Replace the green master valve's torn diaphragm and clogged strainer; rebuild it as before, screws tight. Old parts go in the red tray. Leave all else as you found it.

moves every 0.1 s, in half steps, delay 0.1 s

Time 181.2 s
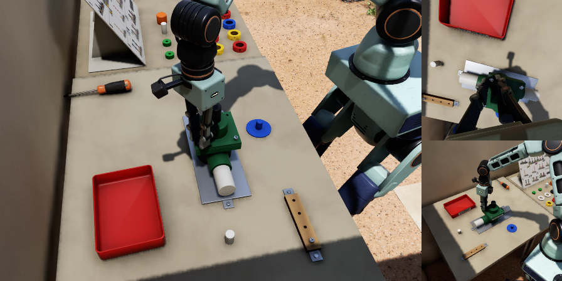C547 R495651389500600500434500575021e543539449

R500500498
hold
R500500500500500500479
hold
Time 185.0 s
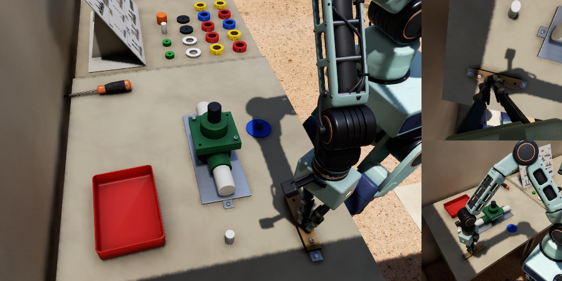C547 R552669346500600501435499576009e549538408

hold
hold
R500506500
R500514500
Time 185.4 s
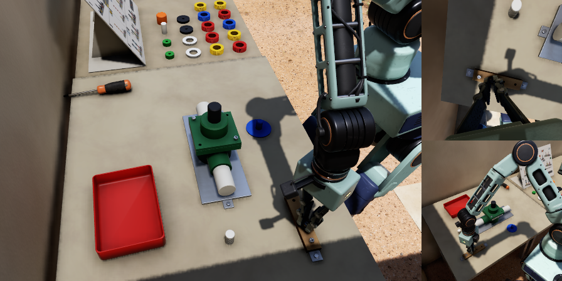C547 R552669346500600501435499576009e548539408

hold
R500504500500500500512
hold
hold
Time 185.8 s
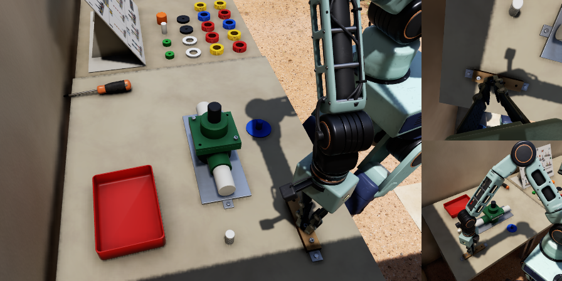C547 R552671346500600501435499576014e548540407

hold
R502498500
R500490500
R498478502e500492516
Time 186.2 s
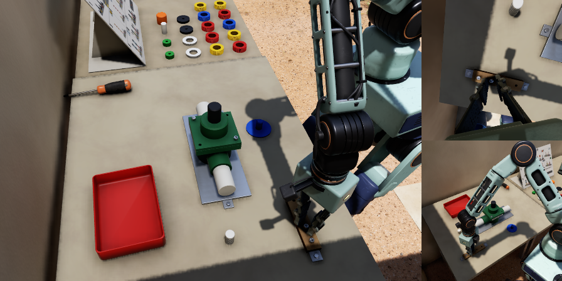C547 R552671346500600501435499576021e548539407

R495466507500502500500
R486456516500506500500
R466450532500516500500
R446448553500526500500
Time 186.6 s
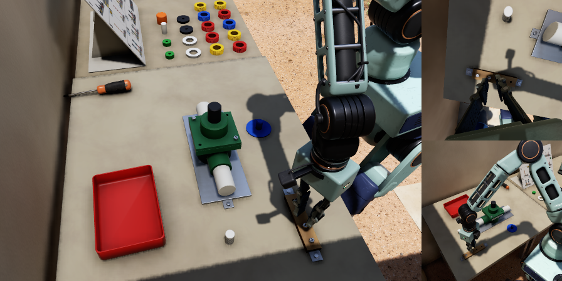C547 R550663348500600501438499579021e550536412

R435448564500530500500
R434450567500530500500e521472570
R434452567500532500500e520476566
R432450569500532500500
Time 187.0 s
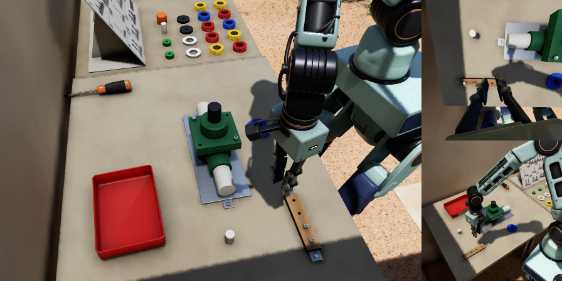C547 R537652362500600500457500590021e555528426

R434450567500532500500
R434450567502532500500
R434450567502530500500
R436450566500530500500
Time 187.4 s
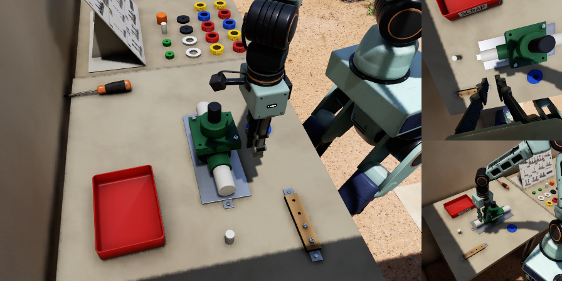C547 R524642375500600500477500597021e561523438

R434452567500532500500e518492532
R432456569502532500500e509498527
R428472571502534500500e499504524
R430488571500534502500e489508522
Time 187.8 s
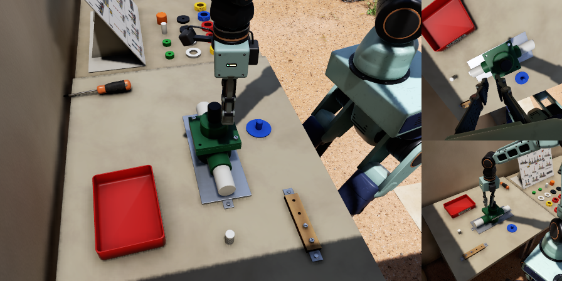C547 R510632390500600500501500600021e565521445

R437500564500530502500
R448512553502524502500
R457540542502520500500
R464570535500516500500
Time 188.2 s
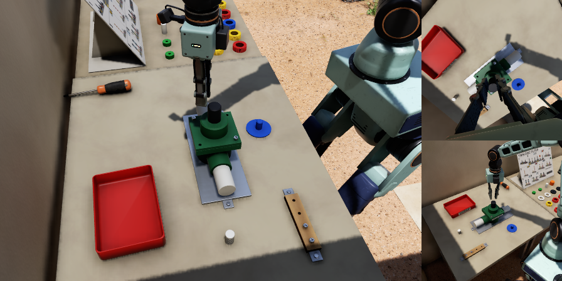C547 R496632405500600500525500597021e562523449

R475580525500512502500
R488572514500508502500
R495556507e472524505
R496540502
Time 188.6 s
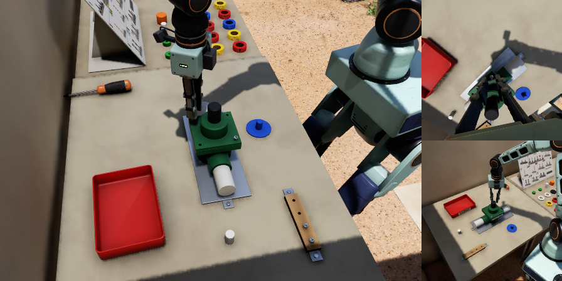C547 R491648410500600500533500595021e553530450

R498520502
hold
hold
R502500500500500500479
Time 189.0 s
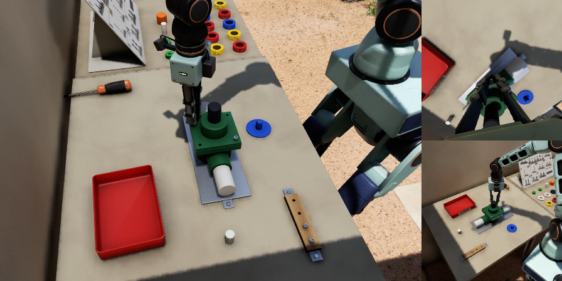C547 R491652411500600500533500595021e551532451

hold
hold
hold
hold
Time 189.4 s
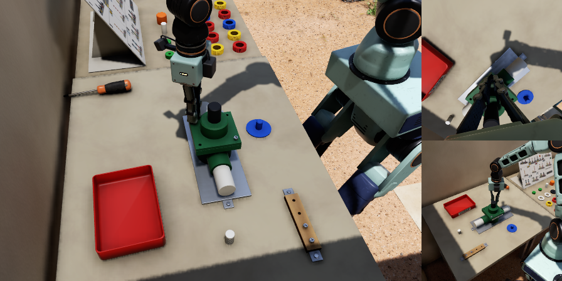C547 R491652410500600500533500595009e551532451

hold
R500482500
R500466500
R502454498
R505448495
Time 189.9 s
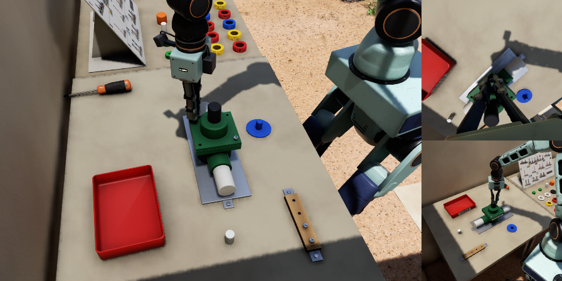C547 R491648411500600500533500595009e553531451

R514434486
R525422477e543468491
R534426468e545468487
R540442463e540472483
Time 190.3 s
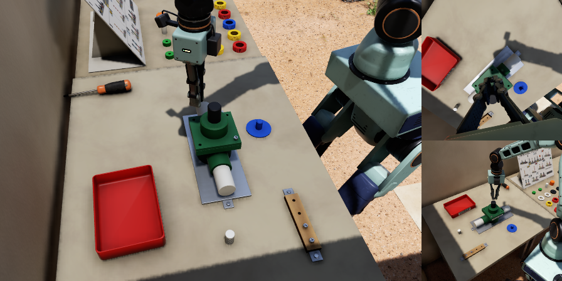C547 R494634408499600500533501595009e560525449

R549468456e534478480
R558492449e527484477
R560518444e515490476
R560536444502502500500e503498477
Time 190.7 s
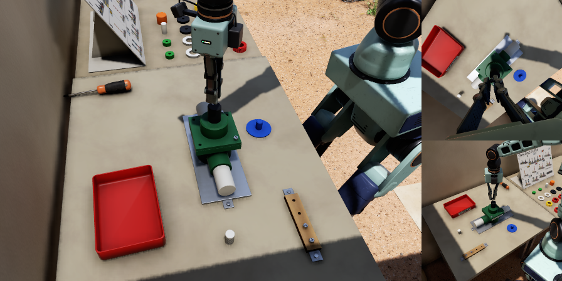C547 R503626400499600500533500594009e569519445

R563550442
R567554439
R569556439
R571558437
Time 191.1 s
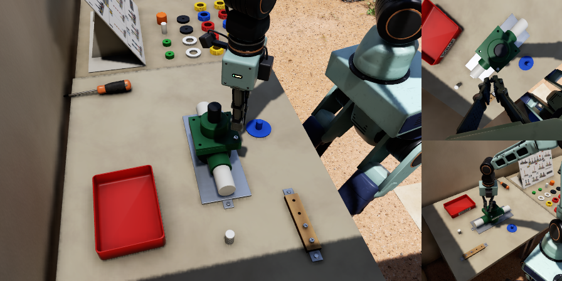C547 R518636385499600501533499594009e568519439

R571558435
R569558437
R569558437500500498500e470522449
R571558437e471524445
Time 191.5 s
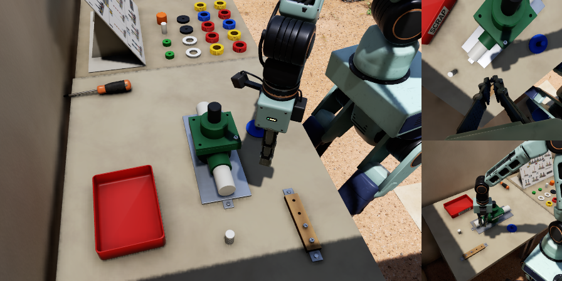C547 R533649371499600501534499594009e564522429

R567556439e480526438
R565554442e486526433
R547548458e487524445
R527538477e489520461
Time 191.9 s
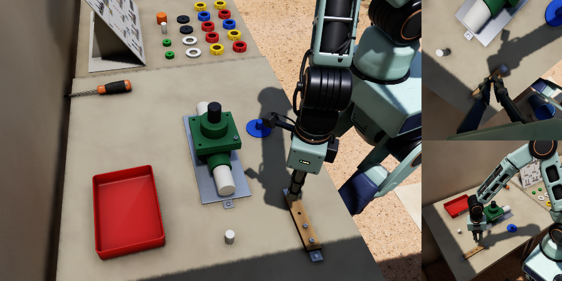C547 R547661358500600501534499594009e559528415

R511522491e494512483
Re497504494
R500500500500500500500
hold
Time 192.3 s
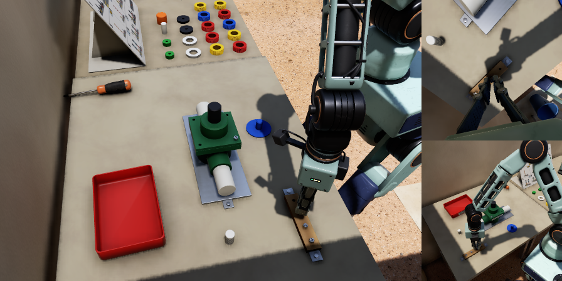C547 R551667354500600501534499594009e557530410

hold
R500504498
R500510498
R500514498
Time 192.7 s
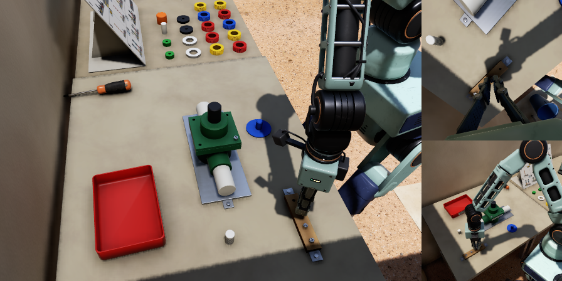C547 R551667354500600501534499594009e557530410

R498512500
R500506500
hold
hold
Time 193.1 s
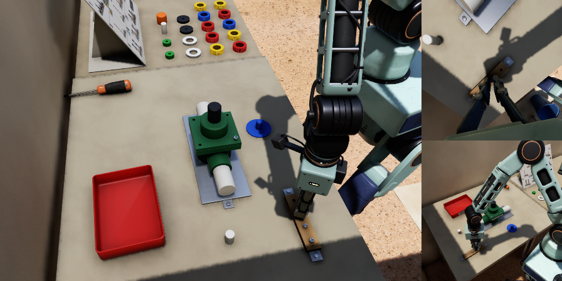C547 R551669354500600501534499594009e556532408

hold
R500508500
R500514500
R500510500
R498504500500500500511
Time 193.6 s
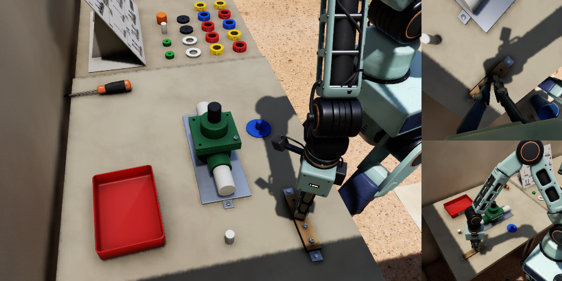C547 R551671354500600501534499594009e556533407

hold
R500500500
hold
R500498500
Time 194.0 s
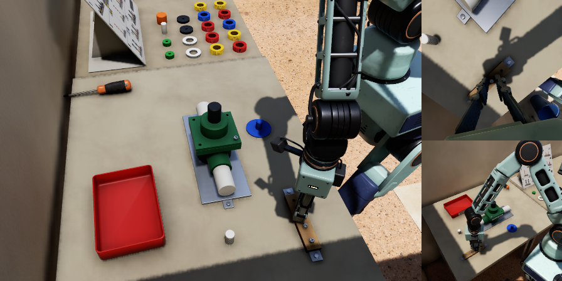C547 R551672354501600501534499594020e555533407

R500490500
R498480500
R493466507
R484458518
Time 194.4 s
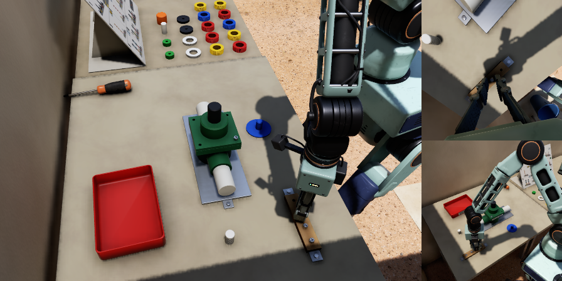C547 R551669354500600501534499594020e556532408

R463454541e509474559
R441458562498500500500e507476572
R432462573e509478573
R433462575e510482567
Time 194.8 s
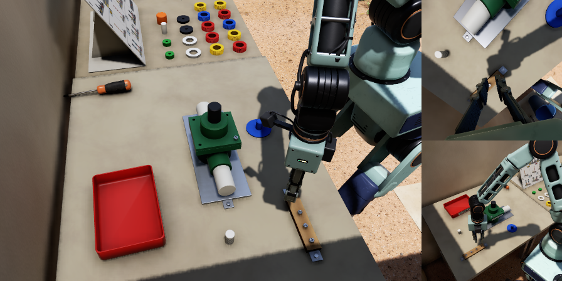C547 R545661360500600501534499594020e559526420

R431462575e514484563
R429462575500498500500e515486559
R432466573e512490551
R434470570e510494545
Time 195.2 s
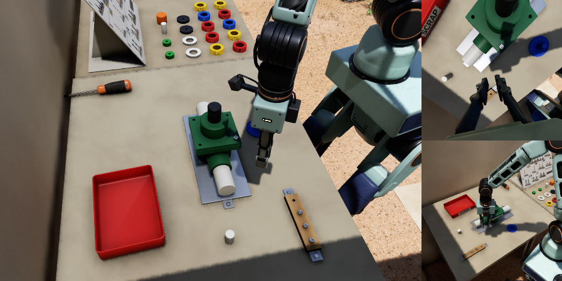C547 R530653377500600500533500594020e562522434

R445484559e502500534
R459500545e493506523
R477518523500500502500
R489528509
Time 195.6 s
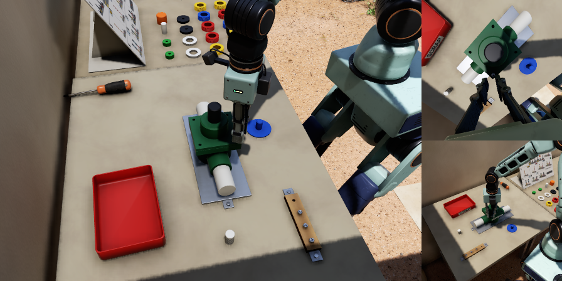C547 R517648392500600500533500595020e563522442

R498522502
hold
hold
hold
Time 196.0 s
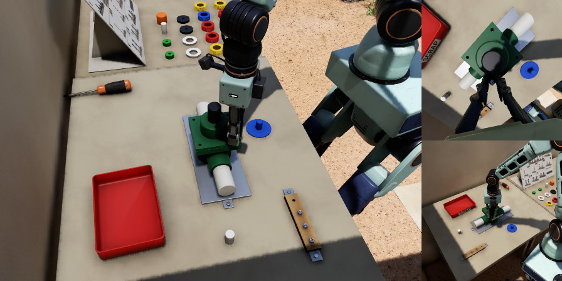C547 R516652393500600500533500595020e560524442

R500500500500500500479
hold
hold
hold
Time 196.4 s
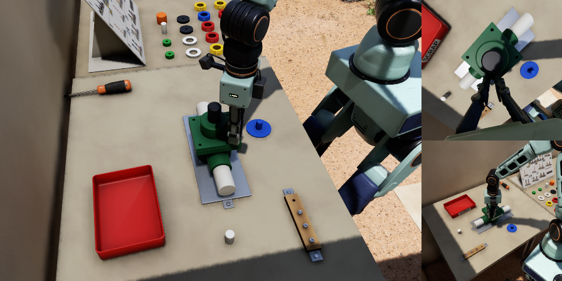C547 R516652393500600500533500595011e560524442

hold
hold
R500482498
R500466498
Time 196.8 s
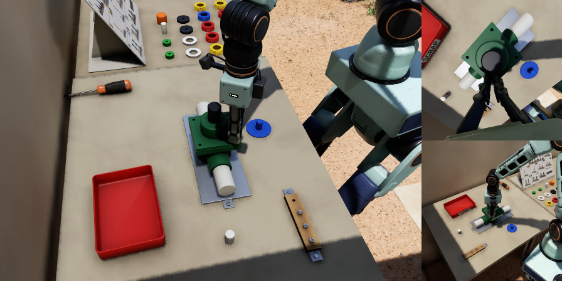C547 R516652393500600500533500595009e560524442

R505462495
R513472490
R531496474
R551522456
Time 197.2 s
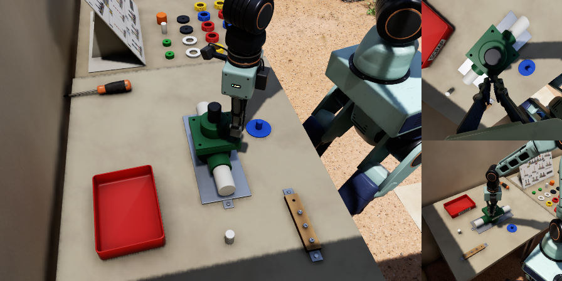C547 R516645393499600500533501595009e565521442

R565538442502500500500e485506463
R571544437
R573548437
R573548437500502498500
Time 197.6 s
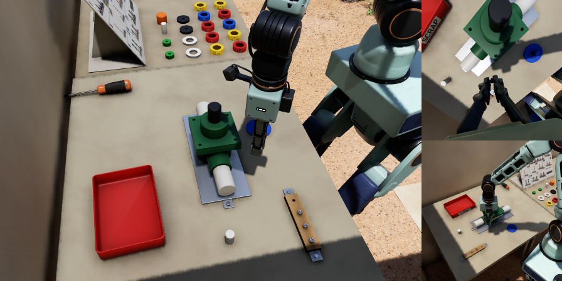C547 R530652381499600501533499594009e563522434

R573546435
R567544439e485522439
R551542456500500500500e486522449
R531536476e487518463
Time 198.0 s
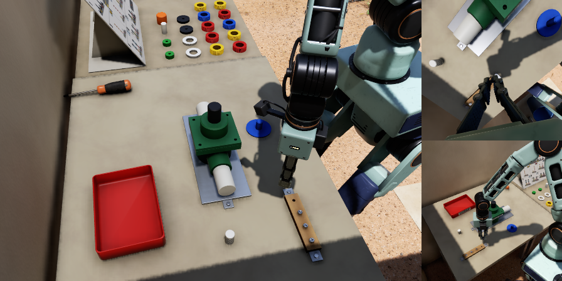C547 R545662366500600501534499594009e560526421

R513520488
R504506498
hold
hold
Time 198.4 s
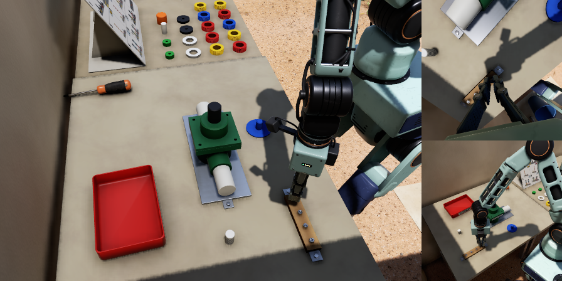C547 R549667363500600501534499594009e558528415

R500506498
R500512498
R500514500
R500510500
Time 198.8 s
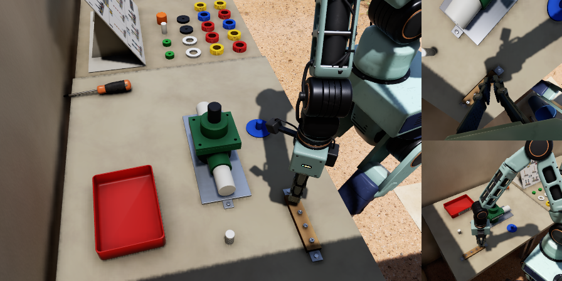C547 R549668363500600501534499594009e557529415

R500506500
hold
hold
hold
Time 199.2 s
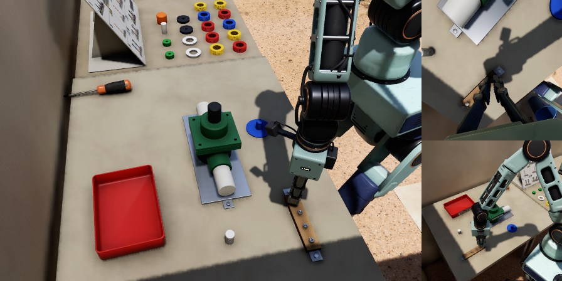C547 R549670363500600501534499594009e557530414

R500506500
R500512500
R500510500
R500504500500500500511
hold
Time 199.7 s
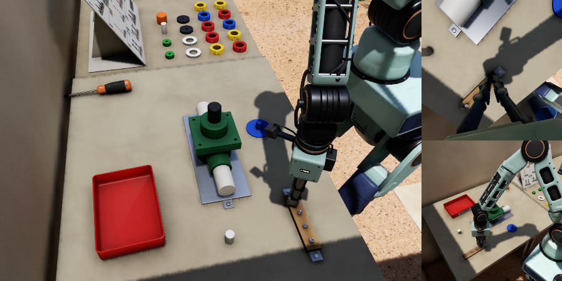C547 R549671363500600501534499594009e556530413

hold
hold
hold
R500490500
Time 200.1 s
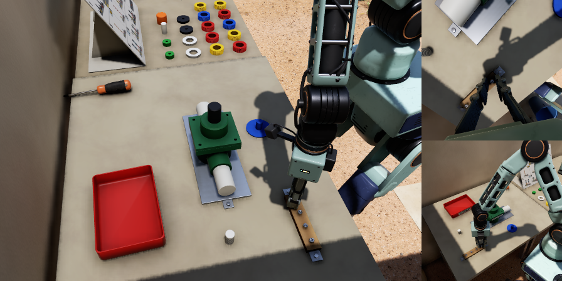C547 R549671363500600501534499594020e556530413

R498480502
R495468505500498500500
R487456510498496500534
R469446526498490500500
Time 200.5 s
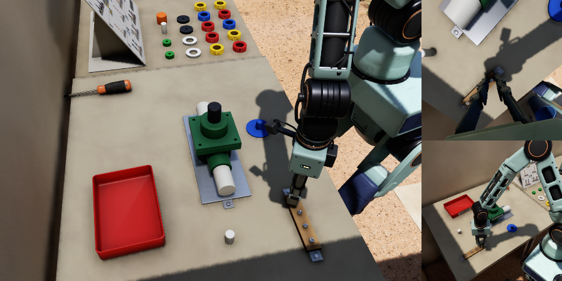C547 R548667363500600501533499594020e558528415

R449442542500484500500
R438440550500480500500e511482571
R436440552500478500500
R436440554500478500500
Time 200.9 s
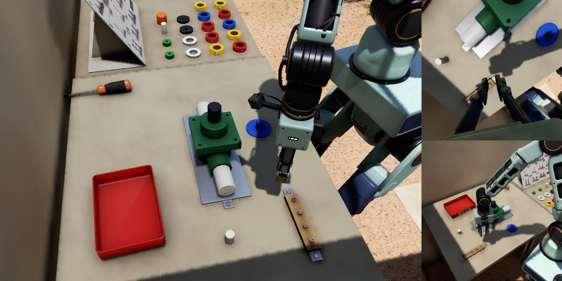C547 R541657370500600500525500597020e562523428

R436440552500478500500
R434440552500480500500
R434442552500480500500
R434444552500478500500
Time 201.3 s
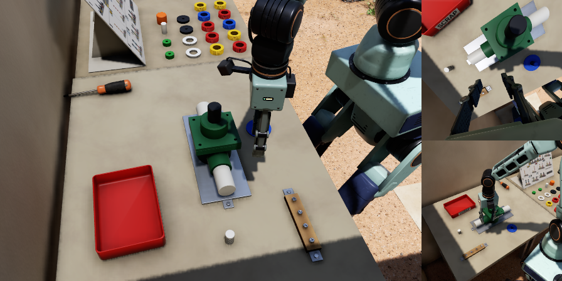C547 R525642383500600500507500600054e567520440

R434446554500478500500e503504540
R434456556500478500500e493510539
R434470556502478500500e484514534
R447486543502482500500
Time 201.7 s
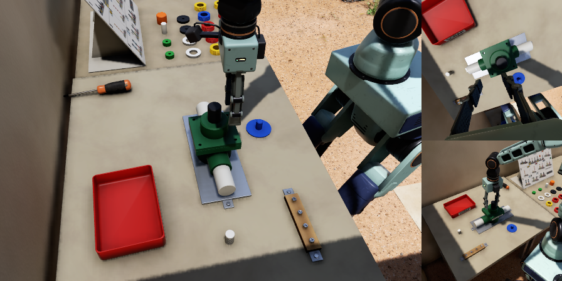C547 R513631393500600499493501600054e568520449

R465500526500490500500
R483504512500496502500
R495502505
hold
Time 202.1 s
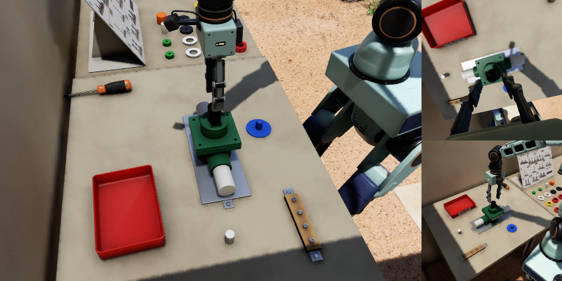C547 R503629402500600499481501598054e565523453

hold
R502516500
R502534500
R502546498500498500500
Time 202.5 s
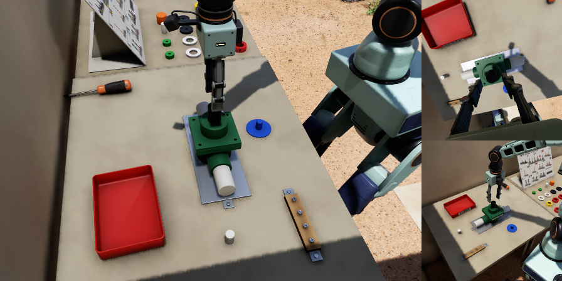C547 R503630402500600500482500598054e565523453

R502548498
R502540500
R500530500500500502500
R500514500
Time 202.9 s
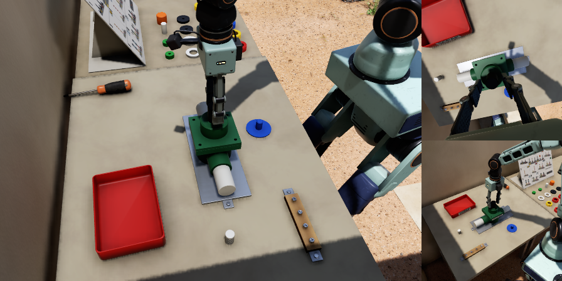C547 R504639402500600500481500598054e560525452

hold
R500500502
R500500500500500500460
R500500500500500500460
